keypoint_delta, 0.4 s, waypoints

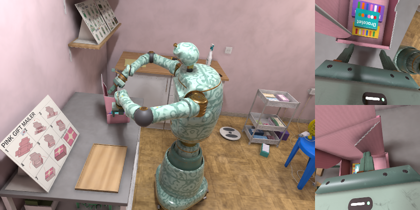R -271 727 1337, -62 68 -38, -37 18 91, 0. L -167 798 1165, -10 90 43, 98 2 18, 76. Base. Camera 877, 5 51 86, 100 -10 0

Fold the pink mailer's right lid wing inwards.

R511495545505500494503500493 L500498501506499502498503495 B500500500
